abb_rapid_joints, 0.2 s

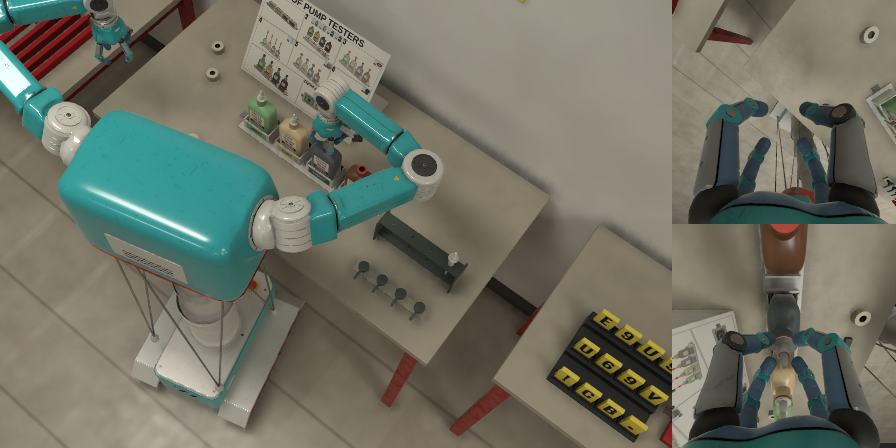R joints 69 59 -63 118 87 -91 -48, 394 -214 173, -1 1 -100, -51 86 2, 30, tips 0 -22 122, 22 0 123, 0 21 123, -21 0 123. L joints 77 93 -62 125 -73 91 36, 350 362 279, -1 1 -100, 97 -24 -1, 50, tips 0 31 123, 32 0 123, 0 -32 123, -31 0 123. Torso joints 475. Base. Camera -539 -561 1796, 40 13 -91, 40 -92 4
T_ROB_R: MoveAbsJ [68.7,59.1,-63.1,118.3,86.7,-90.7,-48.3], vmax, fine, tool0;
T_ROB_R: g_MoveTo 30.1;
T_ROB_R: Set_thumb [0.0,-22.0,122.5];
T_ROB_R: Set_index [21.7,0.0,123.2];
T_ROB_R: Set_middle [0.0,21.5,123.3];
T_ROB_R: Set_ring [-21.4,0.0,123.0];
T_ROB_L: MoveAbsJ [76.5,93.1,-62.0,124.8,-73.5,91.0,36.4], vmax, fine, tool0;
T_ROB_L: g_MoveTo 49.5;
T_ROB_L: Set_thumb [0.0,31.2,123.0];
T_ROB_L: Set_index [31.5,0.0,123.1];
T_ROB_L: Set_middle [0.0,-31.7,122.9];
T_ROB_L: Set_ring [-31.3,0.0,122.9];
Set_torso [474.7];
Set_base [0.0,0.0,0.0];

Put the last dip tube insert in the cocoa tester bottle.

T_ROB_R: MoveAbsJ [68.8,59.1,-63.0,118.2,86.8,-90.8,-48.4], vmax, fine, tool0;
T_ROB_R: g_MoveTo 33.5;
T_ROB_R: Set_thumb [0.0,-23.3,123.5];
T_ROB_R: Set_index [24.0,0.0,123.3];
T_ROB_R: Set_middle [0.0,23.7,123.3];
T_ROB_R: Set_ring [-23.7,0.0,123.1];
T_ROB_L: g_MoveTo 49.7;
T_ROB_L: Set_thumb [0.0,31.1,122.9];
T_ROB_L: Set_index [31.2,0.0,123.0];
T_ROB_L: Set_middle [0.0,-32.2,122.9];
T_ROB_L: Set_ring [-32.0,0.0,122.9];
